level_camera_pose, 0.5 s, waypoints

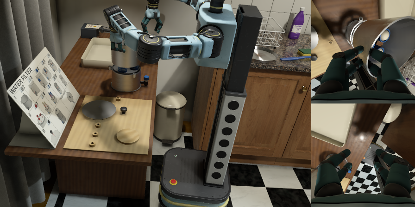R 20 640 1786, -1 100 0, 92 1 38, 55, tips 18 -36 131, 19 36 131, -19 36 131, -19 -36 131. L -130 626 1453, 13 91 41, 27 -42 86, 0, tips 18 7 130, 19 -5 130, -19 -5 130, -19 7 131. Base. Camera 1681, 4 54 84, 100 -7 0
R505660696499600500592501538055t500500500i500500500m500500500r500500500 L468657613513591541527458586000t500500500i500500500m500500500r500500500 B500500500

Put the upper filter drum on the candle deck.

R505660696500600499592501538056t500501500 L467664611515587547526451583000t501472480i499536470m499536470r499458462
